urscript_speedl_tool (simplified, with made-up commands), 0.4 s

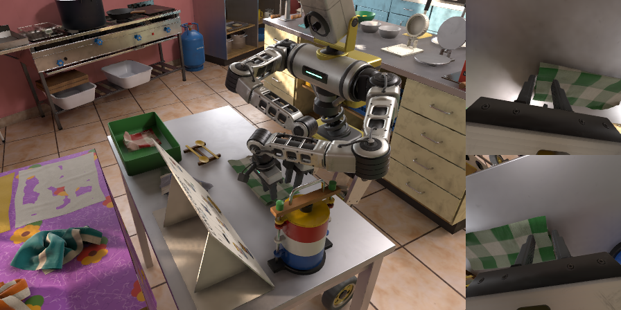R 168 713 888, -12 99 0, 45 6 -89, 35. L 93 712 850, 16 98 14, -45 -5 89, 33. Base. Camera 757, -2 56 83, 100 4 0

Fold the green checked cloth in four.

right: speedl(in_tool([0.006, 0.002, 0.051, 0.00, 0.00, 0.00]), a=5)
right: rq_move(175)
left: speedl(in_tool([0.011, 0.000, 0.053, 0.00, 0.00, 0.00]), a=5)
left: rq_move(178)
set_base([0.000, 0.000, 0.000])
